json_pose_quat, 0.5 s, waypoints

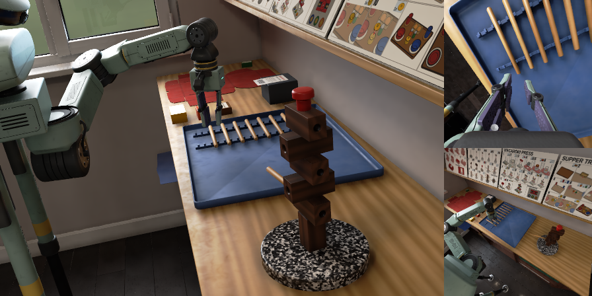R 632 150 105, -2 5 -100, 85 -53 -4, 24. Base. Camera 384 -1121 564, 19 90 -39, 96 -26 -13
{"arm": {"position": [0.632, 0.150, 0.105], "rotation": [0.026, -0.875, -0.483, -0.002], "gripper": 0.024}, "base": [0.000, 0.000, 0.000]}

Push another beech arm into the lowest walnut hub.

{"arm": {"position": [0.639, 0.234, 0.058], "rotation": [-0.030, -0.751, -0.659, -0.028]}}
